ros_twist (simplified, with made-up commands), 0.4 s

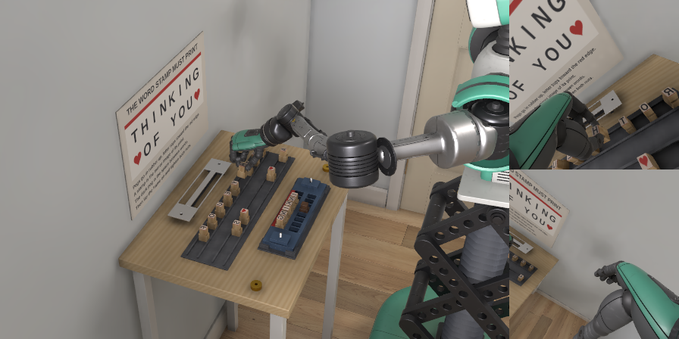R 442 -179 1277, 0 0 -100, 100 0 0, 96, tips 15 -12 123, 21 106 124, 4 106 125, -13 107 122, -28 104 102. L 599 157 909, 17 1 -99, -99 -1 -17, 3, tips 15 -33 123, 16 -58 125, 7 -44 68, -9 -40 60, -21 -40 55. Base. Camera 45 1426 1939, 30 -74 -60, -92 -38 0

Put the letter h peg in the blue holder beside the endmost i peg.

right_twist: {linear: {x: 0.000, y: 0.000, z: 0.000}, angular: {x: 0.00, y: 0.00, z: 0.00}}
right_gripper: {position: 0.096}
right_thumb: {thumb_x: 0.000, thumb_y: 0.000, thumb_z: 0.000}
right_index: {index_x: 0.000, index_y: 0.000, index_z: 0.000}
right_middle: {middle_x: 0.000, middle_y: 0.000, middle_z: 0.000}
right_ring: {ring_x: 0.000, ring_y: 0.000, ring_z: 0.000}
right_little: {little_x: 0.000, little_y: 0.000, little_z: 0.000}
left_twist: {linear: {x: -0.186, y: 0.021, z: 0.056}, angular: {x: 0.20, y: 0.24, z: 0.00}}
left_gripper: {position: 0.000}
left_thumb: {thumb_x: -0.001, thumb_y: 0.023, thumb_z: 0.008}
left_index: {index_x: -0.003, index_y: -0.023, index_z: 0.010}
left_middle: {middle_x: 0.000, middle_y: 0.000, middle_z: -0.009}
left_ring: {ring_x: -0.002, ring_y: -0.002, ring_z: -0.004}
left_little: {little_x: -0.001, little_y: -0.003, little_z: -0.006}
cmd_vel: {linear: {x: 0.000, y: 0.000}, angular: {z: 0.000}}
